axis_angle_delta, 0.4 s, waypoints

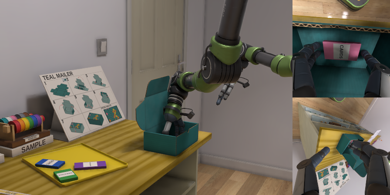R 528 -153 156, -16 66 -73, -75 40 53, 59, tips 0 -39 146, 12 38 147, -12 38 147. L 491 139 25, 3 -2 -100, -43 90 -3, 105, tips 0 62 146, 12 -60 147, -12 -60 147. Base. Camera -614 987 478, 82 -54 -20, -55 -84 1

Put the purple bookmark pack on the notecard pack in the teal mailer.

right position: -0.1 0.1 0.0; rotation: -0.55 0.67 -0.50 0.5; gripper: 6.0; thumb: 0.0 0.0 0.0; index: 0.0 0.0 0.0; middle: 0.0 0.0 0.0
left position: -0.6 0.3 6.1; rotation: -0.38 -0.72 -0.58 1.7; gripper: 10.3; thumb: 0.0 -0.2 0.0; index: 0.0 0.2 0.0; middle: 0.0 0.2 0.0
base: 0.0 0.0 0.0
